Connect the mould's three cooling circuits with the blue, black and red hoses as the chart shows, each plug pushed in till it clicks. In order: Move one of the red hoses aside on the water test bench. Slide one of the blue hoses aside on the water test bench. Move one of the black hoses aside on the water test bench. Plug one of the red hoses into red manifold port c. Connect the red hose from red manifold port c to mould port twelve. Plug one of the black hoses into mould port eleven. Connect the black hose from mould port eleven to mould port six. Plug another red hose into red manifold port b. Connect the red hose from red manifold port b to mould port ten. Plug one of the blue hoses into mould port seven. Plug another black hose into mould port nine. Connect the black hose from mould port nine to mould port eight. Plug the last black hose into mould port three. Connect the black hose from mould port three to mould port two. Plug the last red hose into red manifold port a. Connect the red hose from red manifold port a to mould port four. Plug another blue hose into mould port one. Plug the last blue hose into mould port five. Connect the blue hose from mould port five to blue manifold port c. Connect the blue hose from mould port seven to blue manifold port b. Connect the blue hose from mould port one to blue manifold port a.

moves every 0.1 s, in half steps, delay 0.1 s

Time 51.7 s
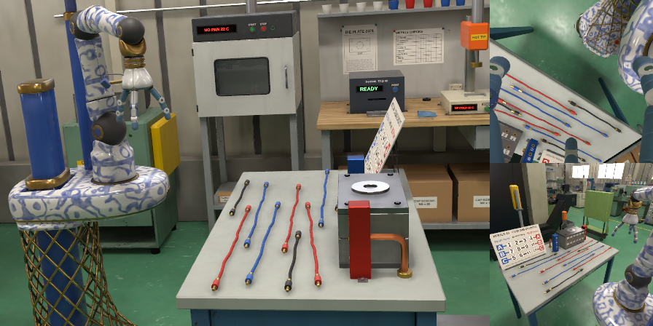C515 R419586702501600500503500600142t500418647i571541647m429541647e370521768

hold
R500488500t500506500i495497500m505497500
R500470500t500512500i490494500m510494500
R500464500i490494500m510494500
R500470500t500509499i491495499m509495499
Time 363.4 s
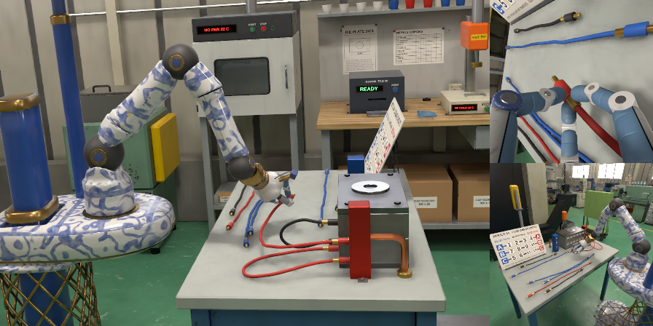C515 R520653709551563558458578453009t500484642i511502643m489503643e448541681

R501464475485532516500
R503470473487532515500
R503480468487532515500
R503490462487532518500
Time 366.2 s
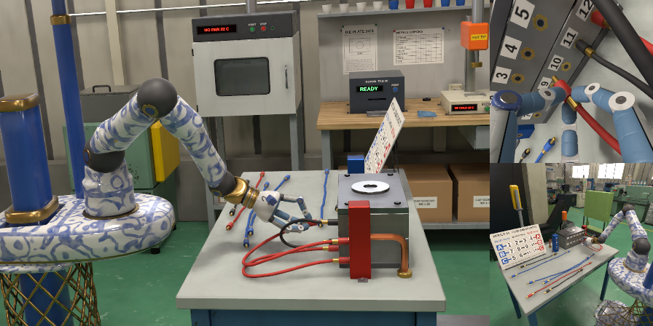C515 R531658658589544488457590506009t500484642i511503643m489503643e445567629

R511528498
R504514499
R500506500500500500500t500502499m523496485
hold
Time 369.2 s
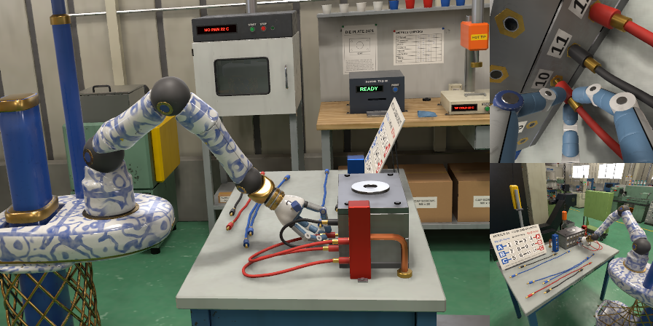C515 R542663655578561486440579510009t500485642i510504643m489505643e450562638

R508502500t500502499m526494483
R506502497m526493483
R507502496i474494483
R507500496t500501500m526494483
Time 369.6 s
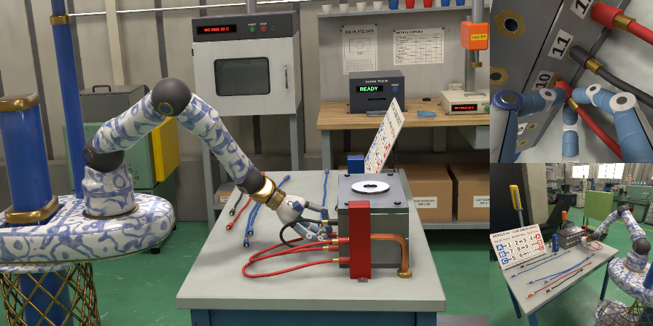C515 R543664655578561486440579510009t500485641i510504643m489505643e450562638

R509498495
R510498496
R511500498
R514500498
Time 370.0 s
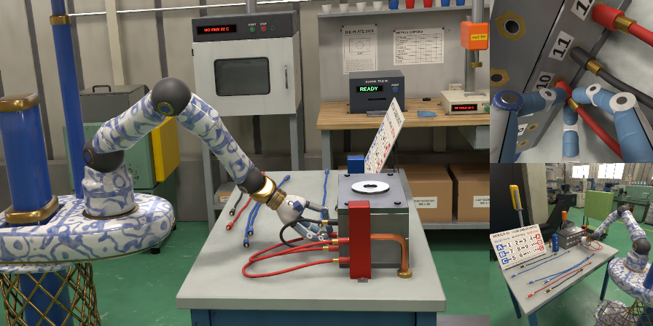C515 R543663655578561486440579510009t500485641i510504643m489505643e450562638

R517500498
R520500495
R523500495t500507496i479489485m521488485
R524500497i479488485
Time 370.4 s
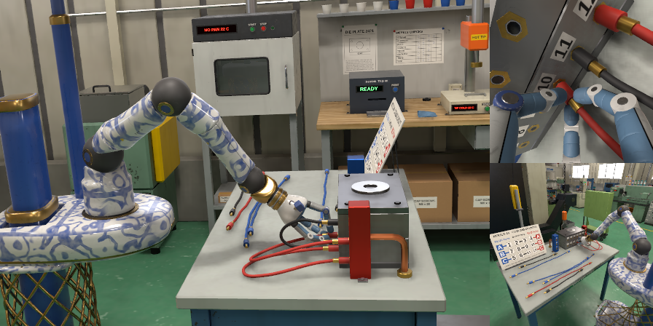C515 R544663655578561486440579510009t500486641i510506643m489506643e451562639

R524502497
Rt500505498
hold
hold
R510502496t500503498i487493492m513493492
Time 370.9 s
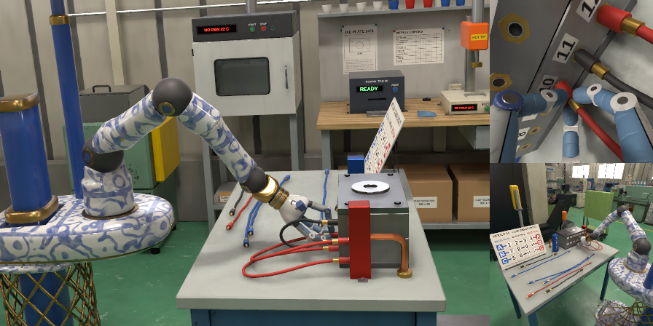C515 R545663655578561486440579510008t500487640i510505643m489505643e451562639

R503502497t500501500i497499499m503499499
Rt500501500i499500500m501500500
R504500499
R504502499
R503500500t500501499
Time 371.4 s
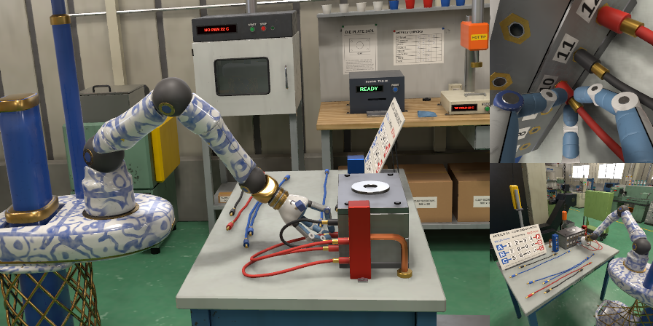C515 R545663655578561486440580510011t500486641i512506643m488506643e451562639

R494482500
R486462499499498499500t500498499i500500499m500500499
R476446495493494501500t500489502i510506500m491505500
R474444489486488508500t500484504i515509502m486509502
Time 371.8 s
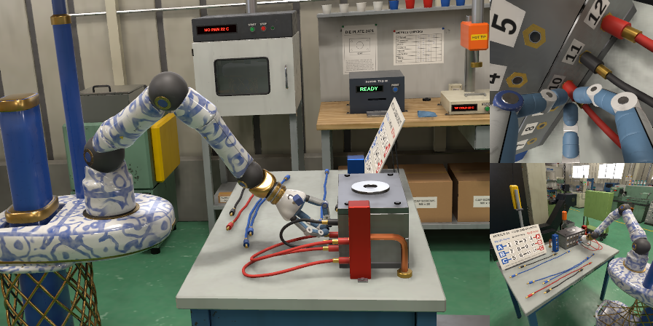C515 R542656655579560486440580507013t500484640i512506643m487507643e446555640

R481458488475476512500t500486505i514509503m487508503
R489472491465468516500i509506503m491506503
R492482491461466517500t500496503
R492484494461464517500i503502501
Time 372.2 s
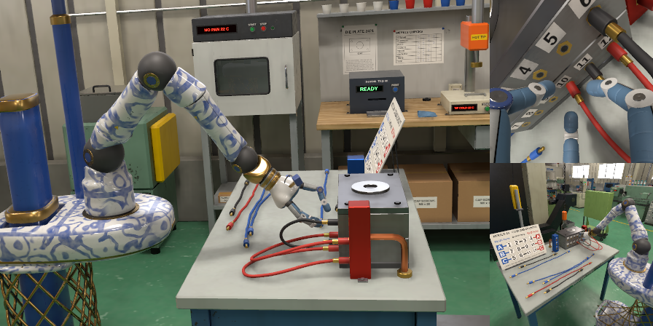C515 R539649653575565488434571475044t500470646i526515646m474515646e442545649

R493482493461462517500t500498501
R493482493461462517500
R492484494462462518500
R492484494464462517500
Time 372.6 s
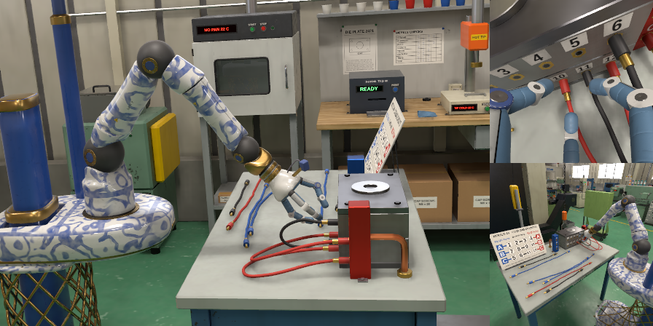C515 R537646651570571489439550438047t500468647i528516646m473515647e440539658

R493482493465460516500
R493484493467460517500
R493484493467460517500
R493484493467460517500
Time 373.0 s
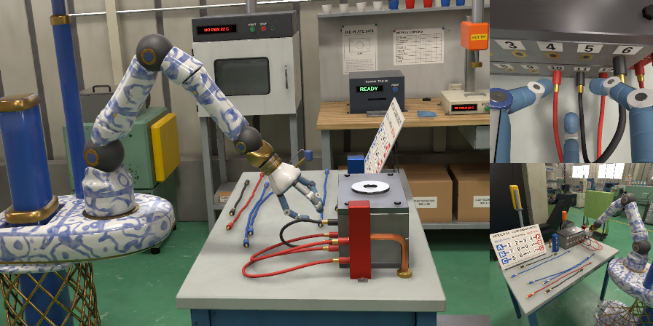C515 R535642650564576490459523412047t500468647i528516646m473515647e439536665

R493484493468458516500
R493484493468458516500
R492484491470458517500
R493484495470456517500
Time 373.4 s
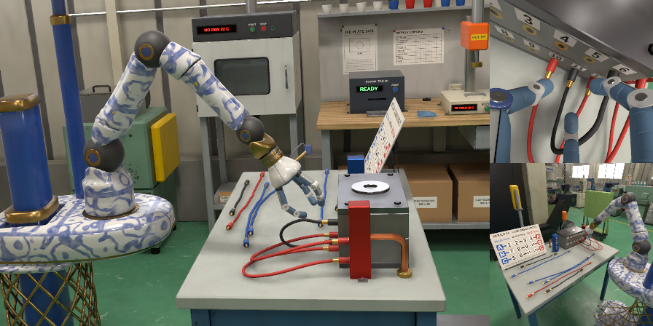C515 R533639648557581490488497401047t500468647i528516646m473515647e437535668

R495484494471456516500
R495484494472456517500
R495484494472456517500
R493486493472456517500
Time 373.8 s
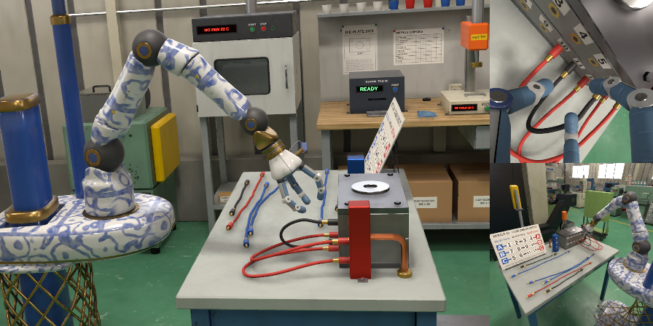C515 R532636647550586490523475406047t500468647i528516646m473515647e436534667

R493484493474454519500
R495484494474454519500
R493486493475454517500e496502484
R495486494478452517500
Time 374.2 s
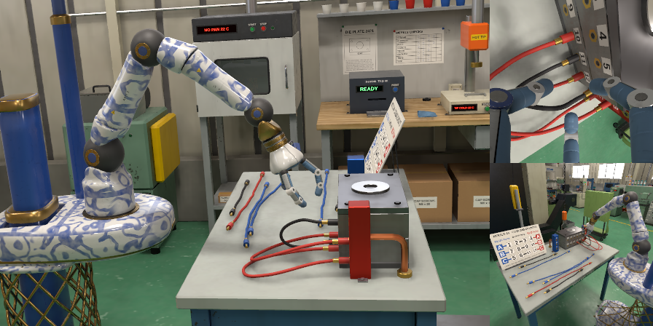C515 R530632646542590488558463427047t500468647i528516646m473515647e435534665

R495488488478454517500
R498492489479454519500
R498496486479452519500
R498500483481450518500
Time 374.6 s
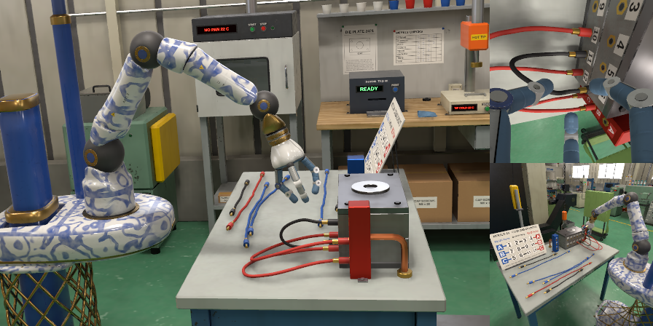C515 R529631643534593487584464459047t500468647i528516646m473515647e436535662

R499500482484450518500
R499498482485450519500
R501500483485450519500
R499500484485450519500
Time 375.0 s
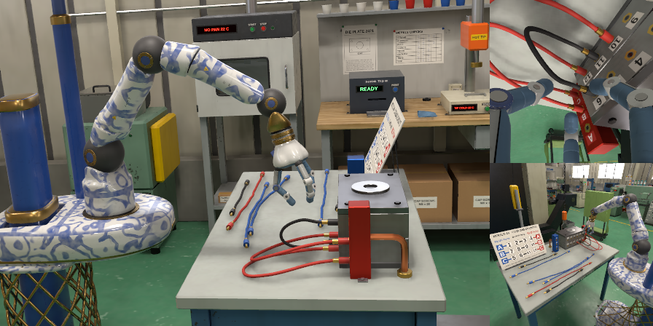C515 R529631639526596487596474499047t500468647i528516646m473515647e438539657

R498500483485450519500
R498500483487450518500
R499500482489450518500
R501500483491450519500
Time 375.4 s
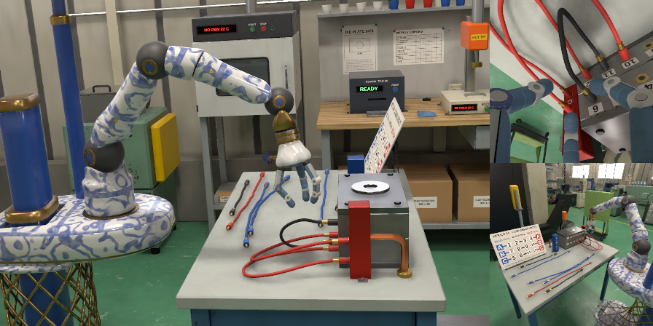C515 R528631635518597486592489538047t500468647i528516646m473515647e441542653

R499500482491448519500
R498500483491448519500
R498498483492448518500
R499500484492448518500e512522481
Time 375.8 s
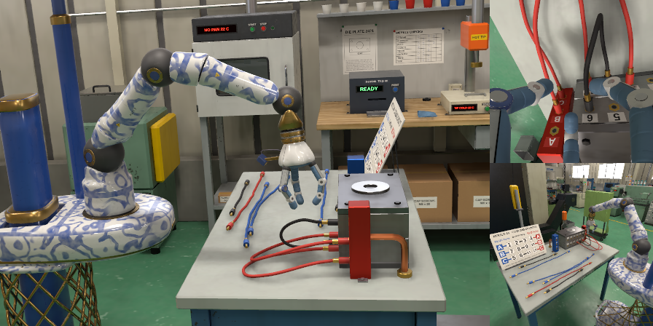C515 R527631631510598484570504571047t500468647i528516646m473515647e444546650

R499500482494450520500
R499500482496450520500
R499500484498452518500
R498500486499456517500
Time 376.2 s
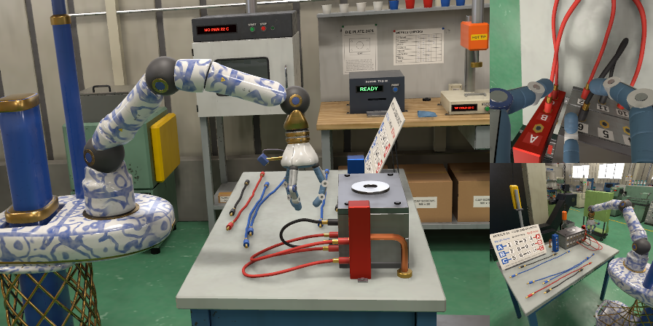C515 R527631627502599483537515592047t500468647i528516646m473515647e447551646

R499500484498462515500
R498500483497470511500
R497500479498482507500
R495500474
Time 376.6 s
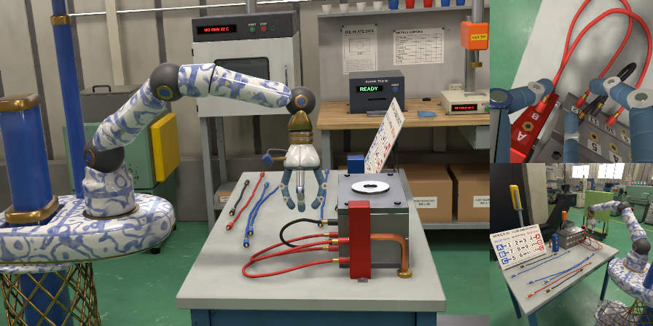C515 R526631623497598482514518597047t500468647i528516646m473515647e449555645

R497500481
hold
hold
hold
hold
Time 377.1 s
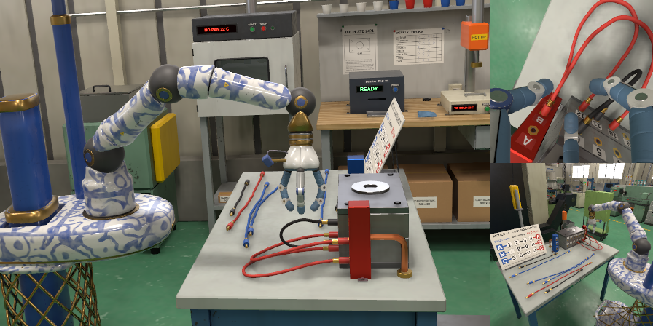C515 R526631621497598482514518597047t500468647i528516646m473515647e449555644

B500504500
B501512500
B502521500
B503529501
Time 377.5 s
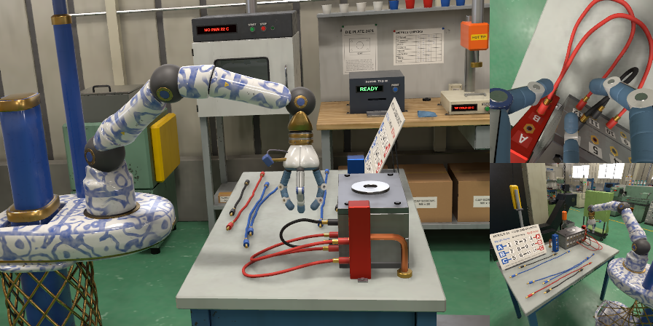C515 R527631626497598482514518597047t500468647i528516646m473515647e449555649

B504536501
B505543500
R501500501 B505549500
B505554501
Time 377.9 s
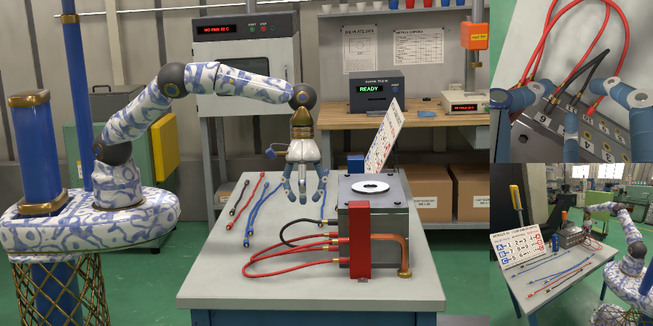C515 R529631645497598482514518597047t500468647i528516646m473515647e452555667

B505557501
B506559501
B506559501
B506559500
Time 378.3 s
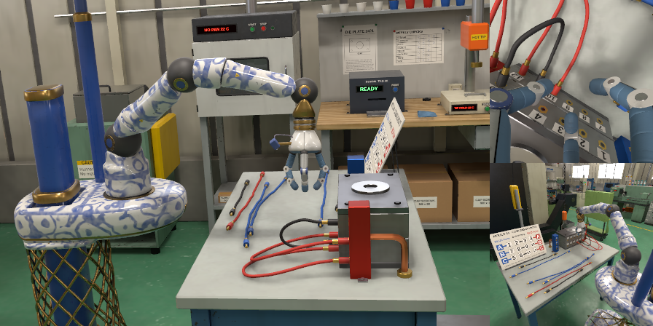C515 R533631670497598482513518597047t500468647i528516646m473515647e455555693

B506557501
B506554501
B505549501
B504543500
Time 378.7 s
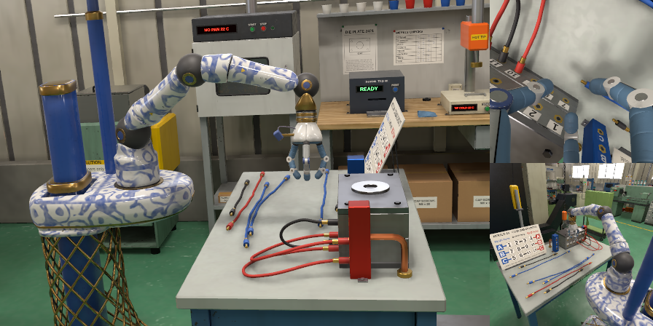C515 R536631695497598482513519597047t500468647i528516646m473515647e458555717

B503536500
B503529501
B502521500
B501512500
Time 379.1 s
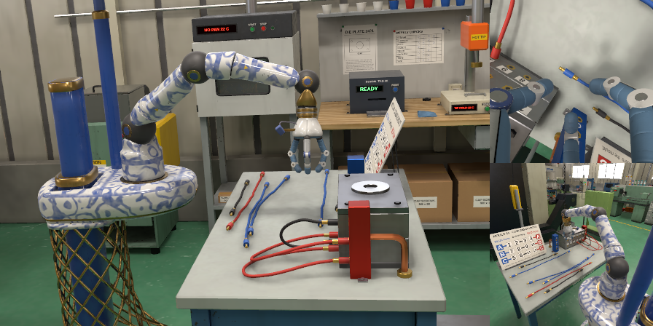C515 R537631708497598482513519597047t500468647i528516646m473515647e460555730

hold
hold
hold
hold
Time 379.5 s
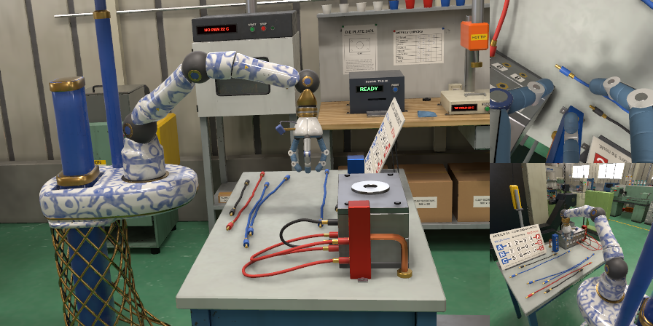C515 R537631709497598482513519597047t500468647i528516646m473515647e460555731

hold
hold
R506516497
R512536495
R516552494
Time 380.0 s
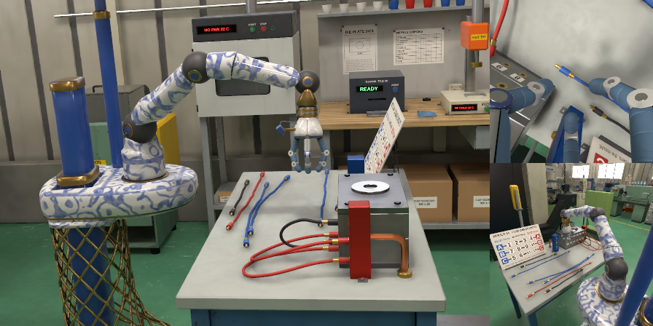C515 R538633708497598482513518597047t500468647i528516646m473515647e461557730

R520564492501500499500
R524574491
R526576490
R523568492
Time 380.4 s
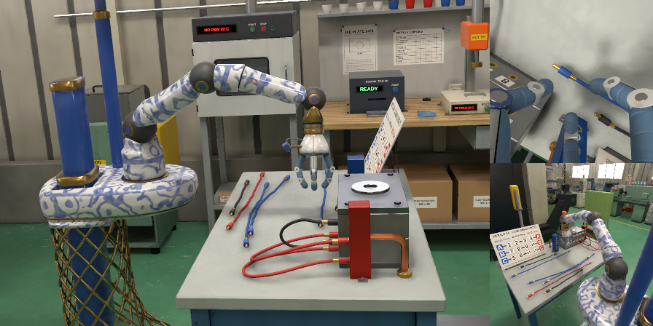C515 R543648706497598483513518598047t500468647i528516646m473515647e468568729

R517556492
R512540495
R509526498
R504512499
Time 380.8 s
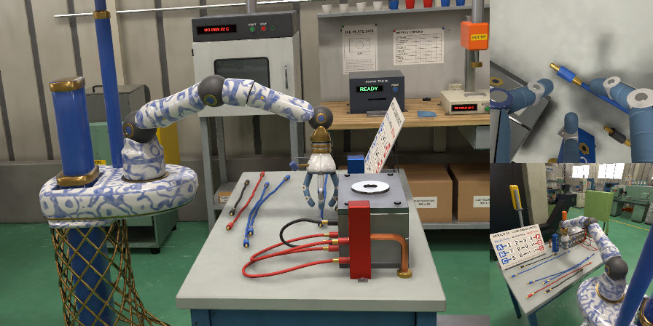C515 R546659705497598483513517598047t500468647i528516646m473515647e471575729

hold
R500500500501502499500
R500500500
R500500500500500500500
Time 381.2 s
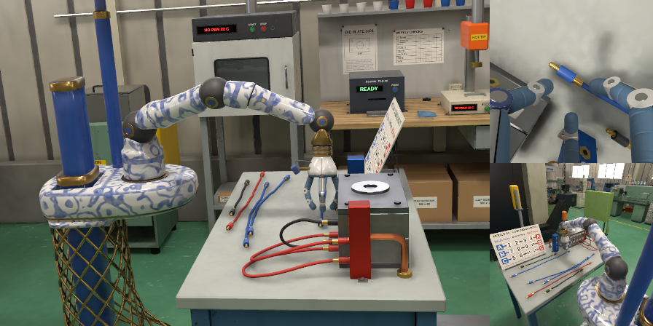C515 R547660705498599483514517598047t500468647i528516646m473515647e471575729

R499500499
R495510494
R492520491
R490528493
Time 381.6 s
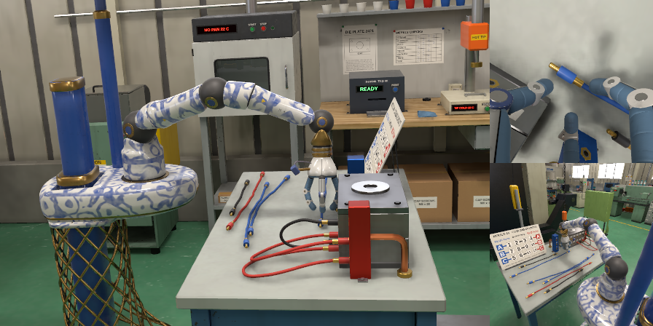C515 R546662704498599483514517598047t500468647i528516646m473515647e471576728

R492530494
R496524496
R499514499500502500500
R500506500
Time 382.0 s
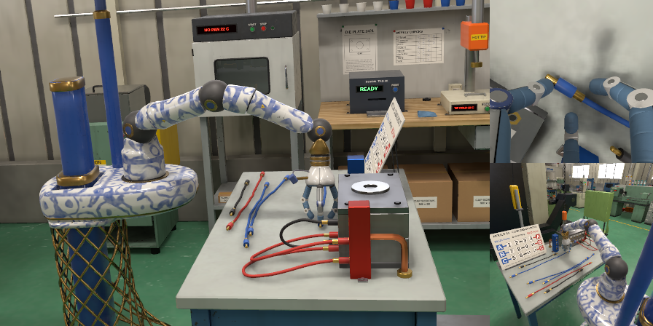C515 R545668703497599483514517597047t500468647i528516646m473515647e471578727

hold
hold
hold
R499502501
R499508501
